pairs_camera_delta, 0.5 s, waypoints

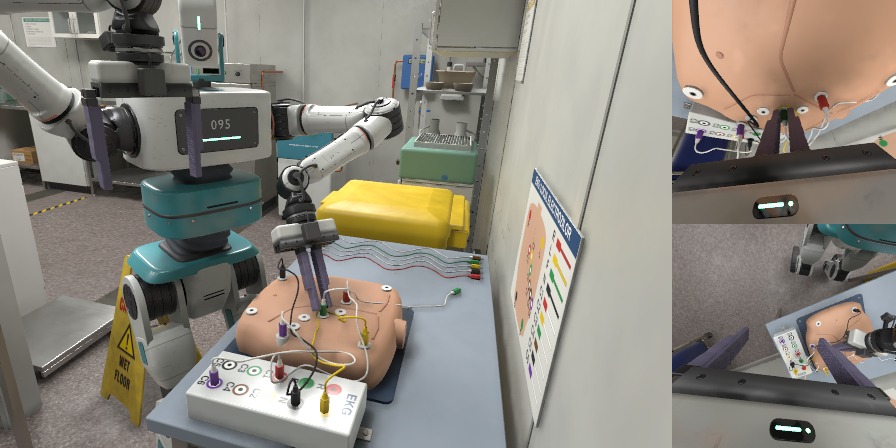R -287 -78 676, -3 94 34, 74 -21 65, 128. L -30 159 858, 24 95 -20, 88 -13 45, 14. Base. Camera 538, 3 -94 -34

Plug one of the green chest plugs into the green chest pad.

R: position x=+0 y=+0 z=+0 | L: position x=+0 y=-1 z=+0 grip=+13 | base forward=+0 left=+0 turn_left=+0.0
